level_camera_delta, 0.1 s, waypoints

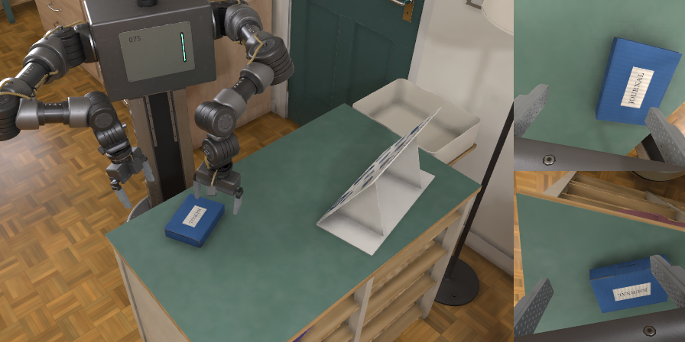R -355 1067 1077, 24 97 -10, 40 0 92, 110. L -124 1051 1015, -11 99 5, -91 -12 40, 110. Base. Camera 1972, -1 68 74, 100 1 0

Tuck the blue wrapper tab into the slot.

done
